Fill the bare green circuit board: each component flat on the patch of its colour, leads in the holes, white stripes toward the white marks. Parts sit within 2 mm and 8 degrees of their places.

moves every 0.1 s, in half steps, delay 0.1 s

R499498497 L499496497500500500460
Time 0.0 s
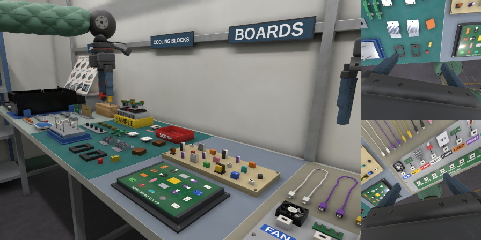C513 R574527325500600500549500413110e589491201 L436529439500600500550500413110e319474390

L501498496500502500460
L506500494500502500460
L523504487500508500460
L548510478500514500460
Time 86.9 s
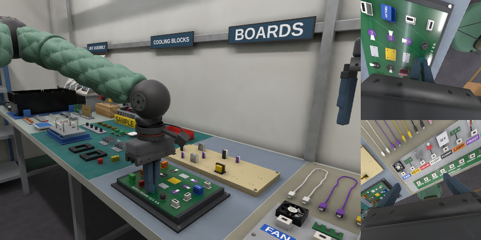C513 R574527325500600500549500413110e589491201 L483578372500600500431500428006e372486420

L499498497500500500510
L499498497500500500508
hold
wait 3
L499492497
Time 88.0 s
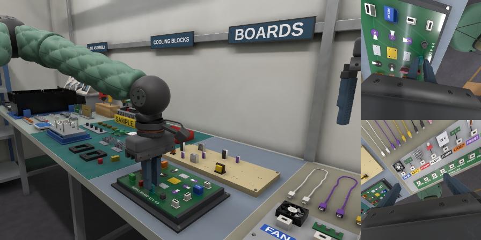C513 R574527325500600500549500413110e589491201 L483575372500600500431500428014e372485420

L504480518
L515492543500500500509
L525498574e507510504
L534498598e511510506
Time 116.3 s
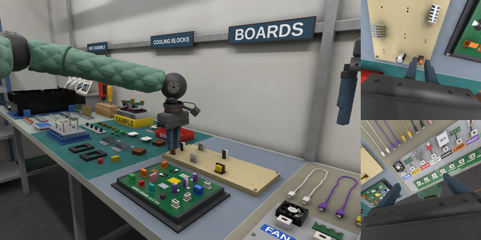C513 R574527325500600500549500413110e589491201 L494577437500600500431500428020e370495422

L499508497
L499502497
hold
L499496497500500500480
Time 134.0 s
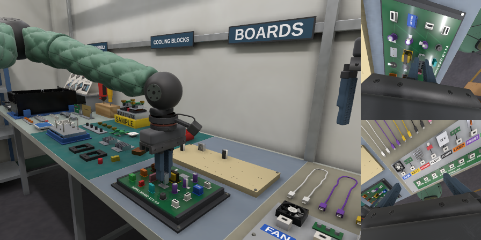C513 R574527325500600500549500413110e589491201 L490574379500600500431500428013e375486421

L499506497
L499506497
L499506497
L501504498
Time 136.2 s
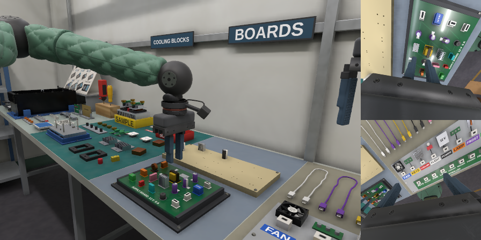C513 R574527325500600500549500413110e589491201 L497568395500600499431500428024e376485420

L549496610e551492505
L550496612e562492504
L550496612e566492504
L551498610e573494504
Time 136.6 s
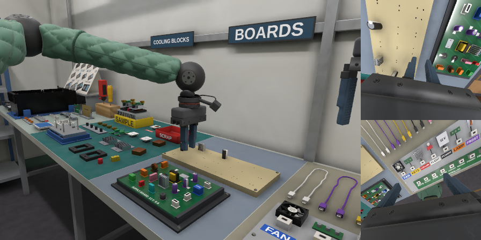C513 R574527325500600500549500413110e589491201 L507568418500600499431499428024e384484421

L548500607e573498504
L541506590e568504504
L530514567
L520516541
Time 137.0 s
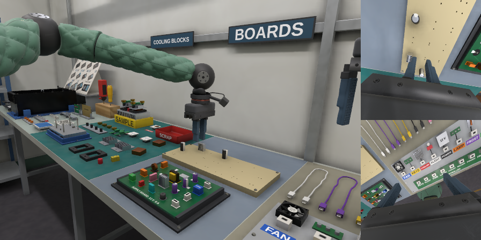C513 R574527325500600500549500413110e589491201 L517569440500600499431499428024e395483422

L507514517
L501508503
hold
L499498497
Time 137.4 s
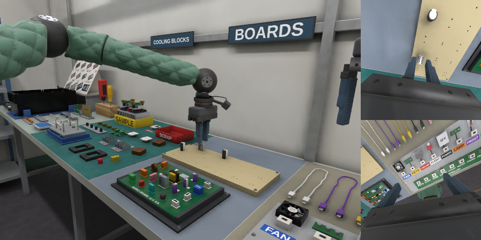C513 R574527325500600500549500413110e589491201 L520572446500600499431500428024e398484422

hold
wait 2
L499504497
L499510497
L499516497
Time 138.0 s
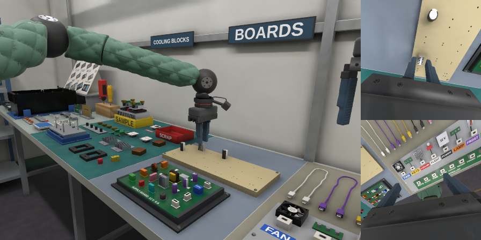C513 R574527325500600500549500413110e589491201 L520573446500600500431500428024e399484422

L499518497
L499514497
L499508497
hold
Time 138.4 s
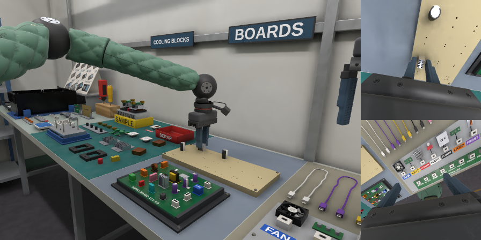C513 R574527325500600500549500413110e589491201 L520577446500600500431500428024e399486423

L499498497
L499496497500500500476
hold
hold
hold
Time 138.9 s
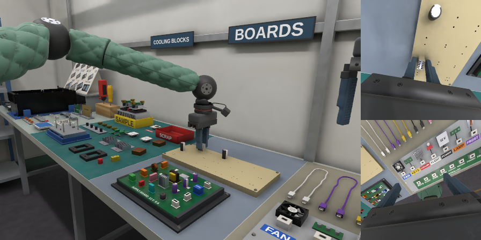C513 R574527325500600500549500413110e589491201 L520578446500600500431500428024e400486423

hold
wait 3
L499488497
L499478497
L498468493
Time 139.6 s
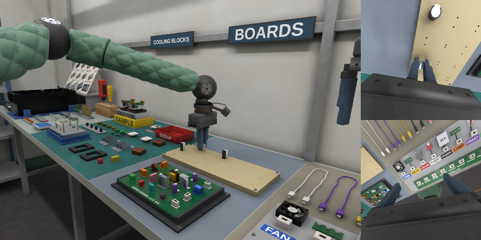C513 R574527325500600500549500413110e589491201 L520578446500600500431500428013e400486423

L494466485
L486474459
L477488431
L468494400
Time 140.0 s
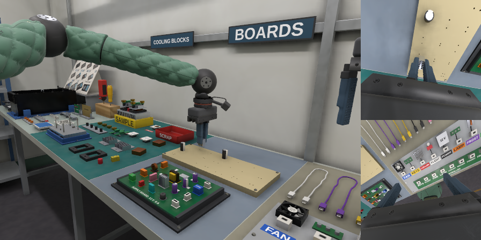C513 R574527325500600500549500413110e589491201 L519572443500600500431500428013e397484422

L462496383e479502499
L461494373e479502499
L460496374e484502499
L460498374e490498499
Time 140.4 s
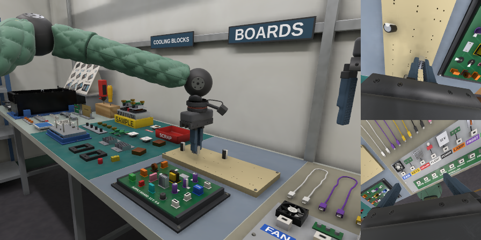C513 R574527325500600500549500413110e589491201 L512572421500600500431501428013e389483421

L460500381e496496499
L468502402e503494499
L476504426e511496499
L488506460e515500501
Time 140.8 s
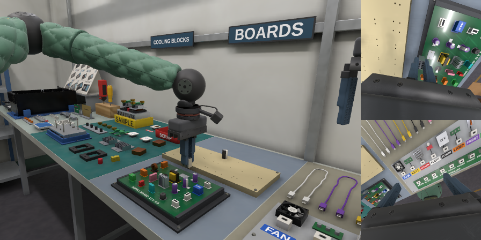C513 R574527325500600500549500413110e589491201 L505573397501600500431501428013e385482421

L495504484
L498502495
L499498497
hold
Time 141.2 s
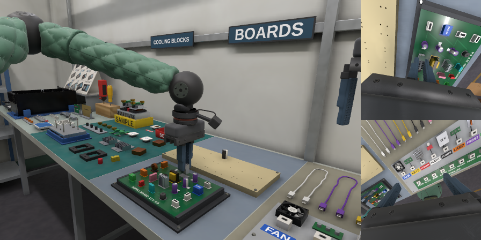C513 R574527325500600500549500413110e589491201 L503574392500600500431500428013e385482421

hold
hold
L499500497
L498504499
L498506499
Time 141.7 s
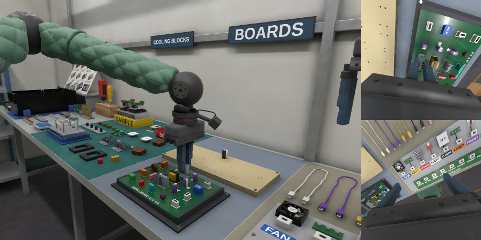C513 R574527325500600500549500413110e589491201 L503574392500600500431500428013e385482421

L499506497
L499506497
L499504497
hold
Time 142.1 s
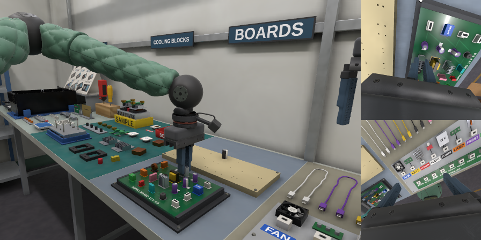C513 R574527325500600500549500413110e589491201 L503576392500600500431500428013e385483421

hold
L499498497502500501510
L499498497500500500508
L499498497500500500500
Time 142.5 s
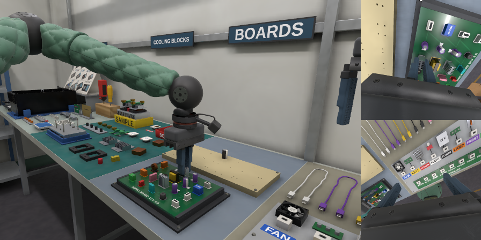C513 R574527325500600500549500413110e589491201 L503577392500600500431500428013e385483421

hold
hold
hold
L499492497
L501484498
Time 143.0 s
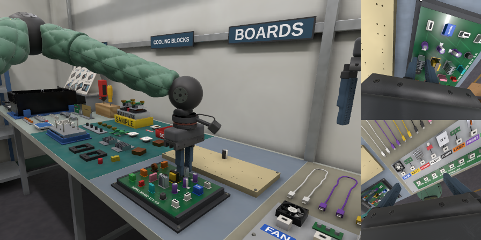C513 R574527325500600500549500413110e589491201 L503577392500600500431500428021e385483421

L500472500500498500500
L499458502500496500500
L499460521500480500500
L498472550500456500500e496504501
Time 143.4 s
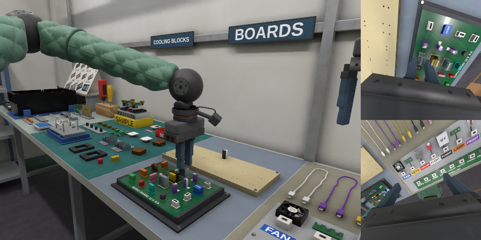C513 R574527325500600500549500413110e589491201 L503571393500600500433500426021e384481420

L498488580500432500507e492512504
L498496605500410500500e495510502
L497498620502398501500e504504501
L497496620502396501500e508500501
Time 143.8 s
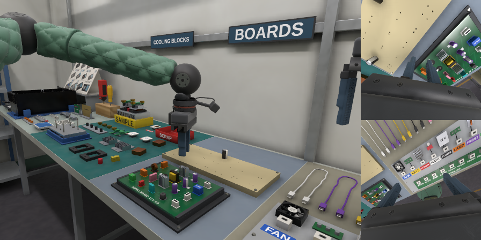C513 R574527325500600500549500413110e589491201 L503569411500600499479499402028e380483420

L498494622502394501500e516496501
L499496616500400500500e523494501
L497500607502410501500e528496503
L498508582502428501500
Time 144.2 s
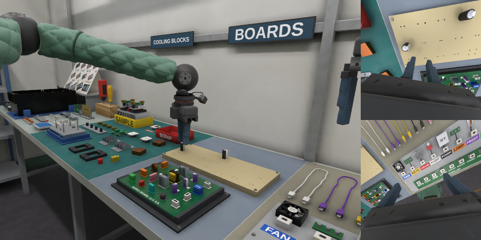C513 R574527325500600500549500413110e589491201 L502569436500600499550499413028e380483420

L500510551502454501500
L499506521503480499500
L499502504503494499500
L499500497
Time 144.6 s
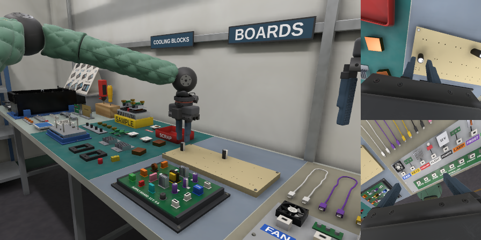C513 R574527325500600500549500413110e589491201 L502572446500600500572500431028e382483421

L499500497500500500500
L499498497
hold
hold
hold
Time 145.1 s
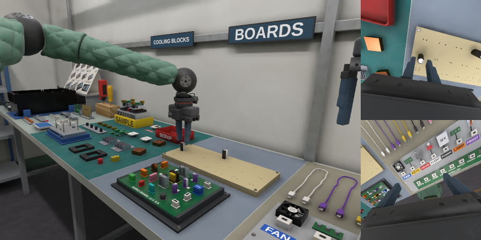C513 R574527325500600500549500413110e589491201 L502572446500600500572500431028e382483421

hold
L499504497
L499512497
L499516497
L499516497
L499514497
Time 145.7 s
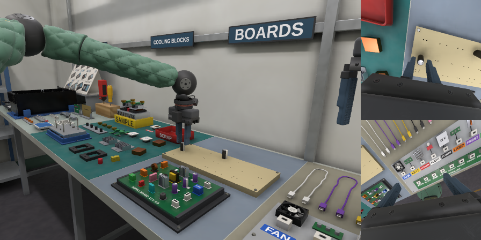C513 R574527325500600500549500413110e589491201 L502575446500600500572500431028e382484421

L499510497
hold
hold
L499496497500500500472
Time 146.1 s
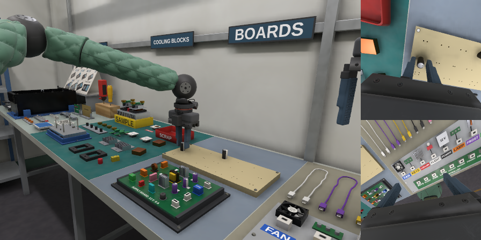C513 R574527325500600500549500413110e589491201 L502578446500600500572500431028e383484421

hold
hold
hold
hold
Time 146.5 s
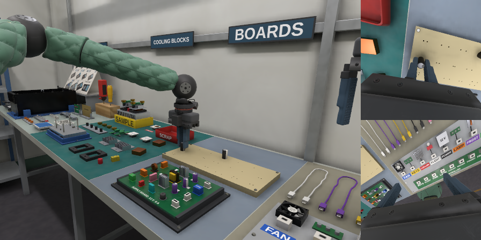C513 R574527325500600500549500413110e589491201 L502578446500600500572500431017e383484421

hold
L499486497
L499476496
L498462493500506500500
L496456488500518500500
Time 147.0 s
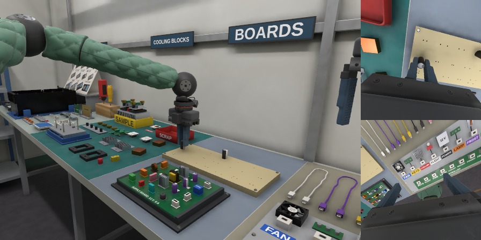C513 R574527325500600500549500413110e589491201 L502575446500600500572500431017e382484421

L492464474500544500500
L487480458500568500500
L485492444500588500500
L485494440500598500500e490520505
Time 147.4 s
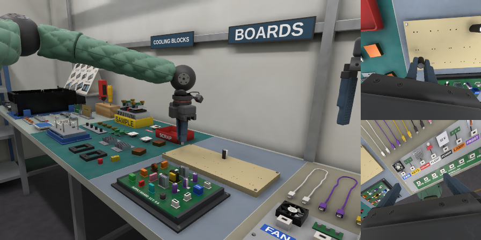C513 R574527325500600500549500413110e589491201 L501570440500600500543500410017e379484420

L483496437500602500500e490522505
L481498437500604500500e492518504
L482496435500606500500e495514502
L482496435500606500500e495512502
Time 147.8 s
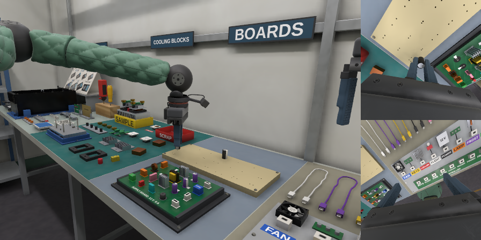C513 R574527325500600500549500413110e589491201 L497570427500600500470500404017e373488421

L483498437500602500500e497514503
L483496437500604500500
L482498435500606500500
L484496435500604500500
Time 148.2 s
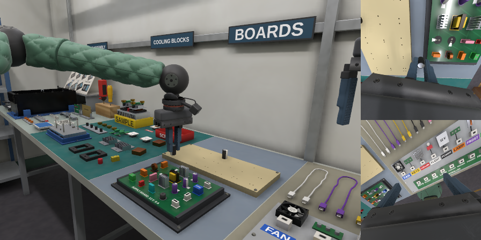C513 R574527325500600500549500413110e589491201 L494570414500600500413500450017e370492421

L484496435500604500500e506506502
L484496435499604502500e507508504
L483498439499602502500
L484502442500598500500
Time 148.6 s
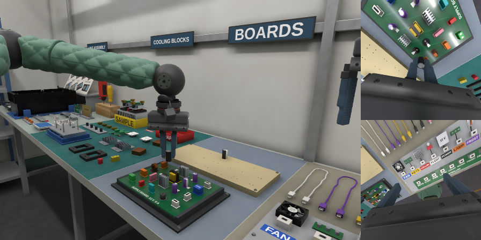C513 R574527325500600500549500413110e589491201 L491570402500600500402500521017e368494421

L487506451498582499500
L491512465498556499500
L494512479500530500500
L497510490500512500500
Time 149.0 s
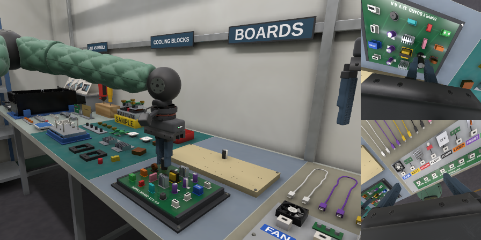C513 R574527325500600500549500413110e589491201 L489572393500600500426500567017e368494421

L499504497
hold
L499498497
hold
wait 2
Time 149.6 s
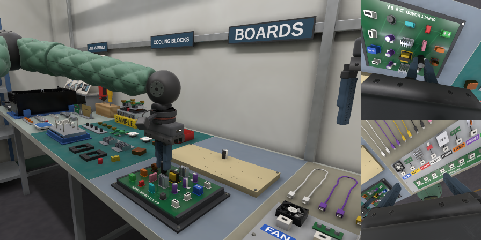C513 R574527325500600500549500413110e589491201 L489574392500600500428500569017e368495421

L501500498
L501504498
L499506497
L498506499
L499506497
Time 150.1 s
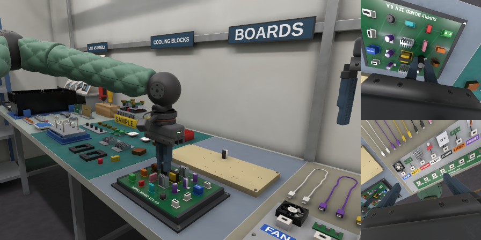C513 R574527325500600500549500413110e589491201 L489575392500600500428500569017e368494421

L499504497
hold
L499498497
hold
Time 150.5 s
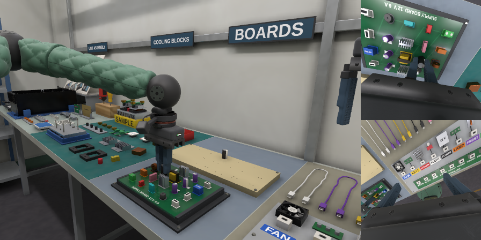C513 R574527325500600500549500413110e589491201 L489576392500600500428500569017e368495422

hold
L499498497500500500510
L499498497500500500508
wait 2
L499492497
